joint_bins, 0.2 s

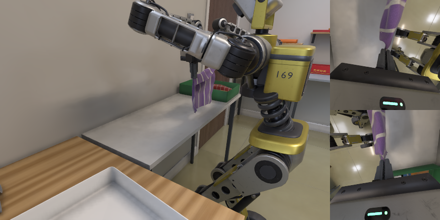R joints 90 72 -65 127 -68 102 -32, 316 -245 254, -1 17 -99, 100 4 -1, 3. L joints 113 19 -94 117 -71 74 8, 310 -22 230, 1 -18 -98, -100 -4 0, 2. Torso joints 335. Base. Camera -150 805 413, 57 -75 -35, -79 -61 1

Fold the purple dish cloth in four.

125 129 127 129 125 125 127 9 125 128 125 129 124 125 129 0 128 128 128 128
